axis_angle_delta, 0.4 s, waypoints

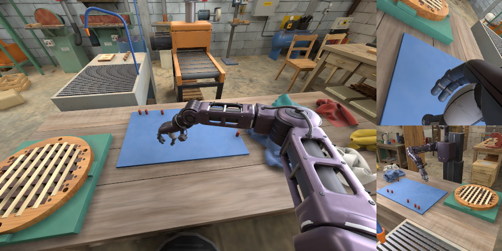R 482 93 94, -3 5 -100, 31 95 4, 27, tips 13 20 104, 20 59 105, 5 59 105, -9 34 55, -18 33 50. Base. Camera 133 0 536, 71 1 -70, 2 -100 0

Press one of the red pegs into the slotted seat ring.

position: 0.9 -2.5 1.0; thumb: 0.0 0.0 0.0; index: 0.0 0.0 0.0; middle: 0.0 0.0 0.0; ring: 0.0 0.0 0.0; little: 0.0 0.0 0.0
